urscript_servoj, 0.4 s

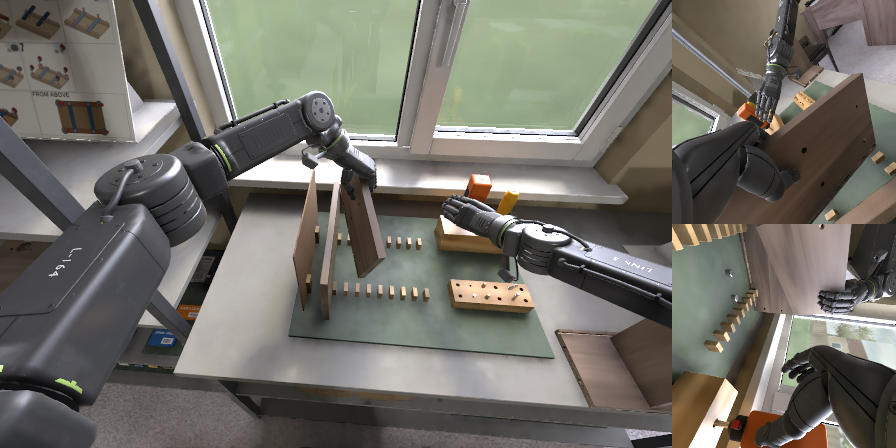R joints 66 63 -91 97 -9 -9 29, 624 -262 908, 80 -16 -58, 31 94 17, 70, tips 13 -2 104, 18 80 106, 4 80 105, -10 81 102, -23 81 89. L joints 84 12 -84 51 113 -68 -58, 613 -11 972, 1 0 -100, 1 100 0, 7, tips 18 -30 103, 16 -52 106, 3 -48 105, -11 -53 103, -25 -52 93. Torso joints 721. Base. Head 4 47. Camera 135 4 1391, 68 5 -73, 7 -100 0
servoj([1.1503, 1.0914, -1.5796, 1.6951, -0.1613, -0.1527, 0.5112]) # right
rq_move(33) # right
set_thumb([0.013, -0.002, 0.104]) # right
set_index([0.018, 0.080, 0.106]) # right
set_middle([0.004, 0.080, 0.105]) # right
set_ring([-0.010, 0.081, 0.102]) # right
set_little([-0.023, 0.081, 0.089]) # right
servoj([1.4676, 0.2103, -1.4589, 0.8899, 1.9665, -1.1886, -1.0173]) # left
rq_move(231) # left
set_thumb([0.018, -0.030, 0.103]) # left
set_index([0.016, -0.052, 0.106]) # left
set_middle([0.003, -0.048, 0.105]) # left
set_ring([-0.011, -0.053, 0.103]) # left
set_little([-0.025, -0.052, 0.093]) # left
set_torso([0.721])
set_base([0.000, 0.000, 0.0000])
set_head([0.0697, 0.8197])

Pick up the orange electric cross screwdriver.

servoj([0.7002, 1.0814, -1.0538, 1.6188, -0.4987, 0.0660, 0.3436]) # right
rq_move(35) # right
set_thumb([0.013, -0.003, 0.104]) # right
set_ring([-0.010, 0.082, 0.102]) # right
servoj([1.4693, 0.2100, -1.4583, 0.8885, 1.9684, -1.1922, -1.0158]) # left
rq_move(255) # left
set_thumb([0.021, -0.072, 0.070]) # left
set_index([0.017, -0.023, 0.090]) # left
set_middle([0.004, -0.030, 0.095]) # left
set_base([0.000, 0.000, -0.0001])
